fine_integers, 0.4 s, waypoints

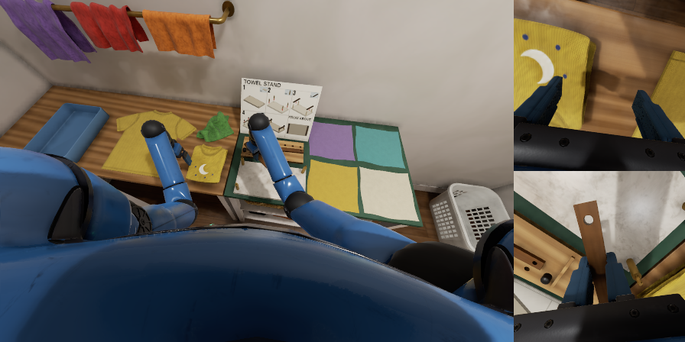R 510 61 121, 0 0 -100, -74 68 0, 21. L 439 435 106, 0 0 -100, 0 100 0, 94. Base. Head 8 64. Camera 91 9 824, 43 6 -90, 14 -99 0
51001,6071,12117,12654,-28747,10,2087,43927,43526,10589,1,-31410,2,9400,0,0,0,1392,11184

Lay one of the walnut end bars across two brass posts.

46711,10318,12023,6211,-30815,-51,13,43935,43519,10586,1,-31413,1,9400,-1,-4,-1,1394,11183
